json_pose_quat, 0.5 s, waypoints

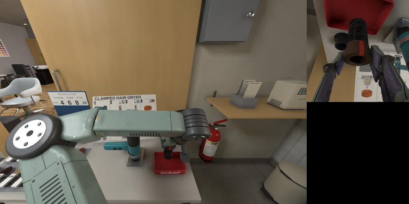R 588 -138 947, 57 6 -82, -9 100 1, 49. Camera 247 -14 1316, 90 -13 -42, -15 -99 0
{"arm": {"position": [0.588, -0.138, 0.947], "rotation": [0.299, -0.043, 0.953, 0.017], "gripper": 0.049}}

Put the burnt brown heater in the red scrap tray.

{"arm": {"position": [0.579, -0.141, 0.938], "rotation": [0.294, -0.047, 0.955, 0.012], "gripper": 0.041}}
